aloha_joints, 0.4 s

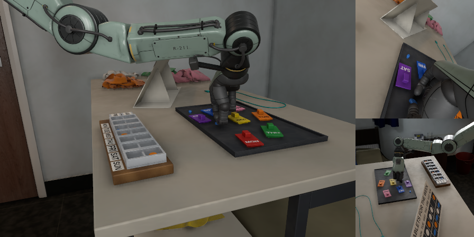R joints 21 45 48 37 -98 -95, 702 -107 10, 0 0 -100, 21 98 0, 9, tips 22 36 129, 24 77 131, 8 52 90, -13 48 80. Torso joints 623. Base. Camera 448 -745 230, 20 94 -29, 98 -22 -3
[0.359, 0.787, 0.842, 0.643, -1.708, -1.654, 0.08, 0.022, 0.036, 0.129, 0.024, 0.077, 0.131, 0.008, 0.052, 0.090, -0.013, 0.048, 0.080, 0.623, 0.000, 0.000, 0.000]

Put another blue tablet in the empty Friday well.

[0.359, 0.786, 0.832, 0.642, -1.696, -1.663, 0.08, 0.022, 0.036, 0.129, 0.024, 0.077, 0.131, 0.008, 0.052, 0.090, -0.013, 0.049, 0.080, 0.623, 0.000, 0.000, -0.001]
